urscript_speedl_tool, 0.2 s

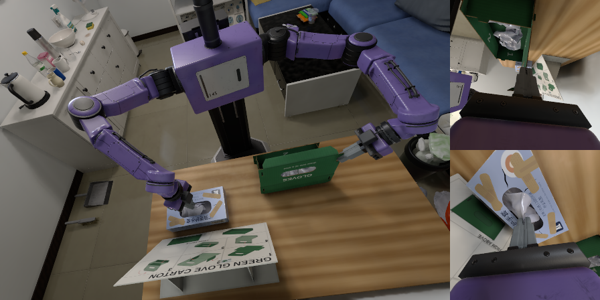R -276 708 240, 9 100 -3, 30 0 95, 2. L 263 629 338, -76 64 -11, 12 -3 -99, 1. Base. Camera 818, -16 82 54, 98 20 0

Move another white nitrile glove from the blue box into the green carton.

speedl(in_tool([-0.001, 0.001, -0.003, 0.00, 0.00, 0.00]), a=5) # right
rq_move(251) # right
speedl(in_tool([0.000, 0.000, 0.000, 0.00, 0.00, 0.00]), a=5) # left
rq_move(254) # left
set_base([0.000, 0.000, 0.00])
